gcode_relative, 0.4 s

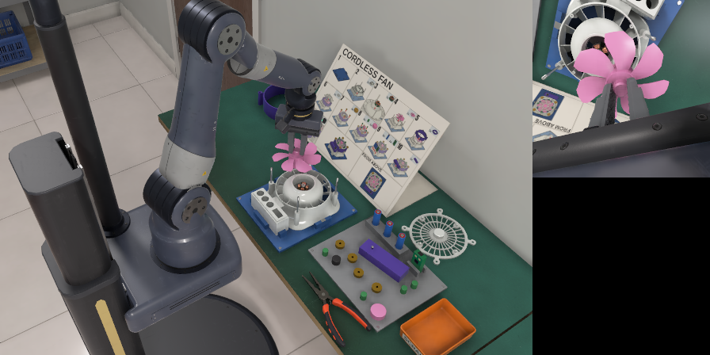R 427 73 161, 0 1 -100, -67 74 1, 18. Base. Camera -215 -755 1128, 38 58 -72, 84 -55 1

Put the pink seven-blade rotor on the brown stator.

G91 G1 X-6.1 Y-39.0 Z-19.2 A-0.1 B0.0 C1.5 S0.0
